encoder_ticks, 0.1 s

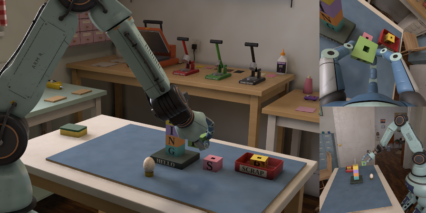R joints 45 18 124 110 38 -48, 460 -291 148, 79 -4 -61, -6 -100 0, 36, tips 0 -51 148, 10 8 147, -10 8 147. Torso joints 266. Base. Camera -663 -801 586, 83 49 -27, 51 -86 1
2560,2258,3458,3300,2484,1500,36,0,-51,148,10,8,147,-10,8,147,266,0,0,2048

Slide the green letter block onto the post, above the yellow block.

2528,2206,3421,3221,2436,1633,21,0,-40,147,8,1,144,-7,2,144,266,0,0,2048
